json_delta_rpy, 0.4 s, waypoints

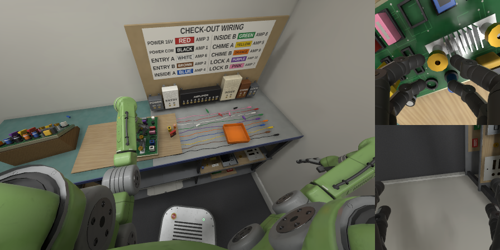R 319 -543 126, 0 0 -100, 98 20 0, 126, tips 18 -74 147, 18 74 147, -18 74 147, -18 -74 147. L 492 334 79, 2 9 -100, -97 23 0, 30, tips 19 23 146, 18 -23 147, -18 -23 146, -18 23 146. Base. Camera 108 6 709, 62 5 -79, 9 -100 0

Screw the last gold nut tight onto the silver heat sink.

{"right": {"position": {"x": -0.2, "y": 0.0, "z": 0.0}, "middle": {"middle_x": 0.0, "middle_y": -0.1, "middle_z": 0.0}}, "left": {"position": {"x": -15.0, "y": -3.4, "z": 0.2}, "rotation": {"roll": -0.4, "pitch": 0.0, "yaw": 53.4}, "thumb": {"thumb_x": 0.0, "thumb_y": -0.2, "thumb_z": 0.0}, "index": {"index_x": 0.0, "index_y": -0.1, "index_z": -0.1}, "middle": {"middle_x": 0.0, "middle_y": -0.1, "middle_z": -0.1}, "ring": {"ring_x": 0.0, "ring_y": 0.2, "ring_z": 0.0}}, "base": {"forward": -0.1, "left": 0.2, "turn_left": 0.0}}
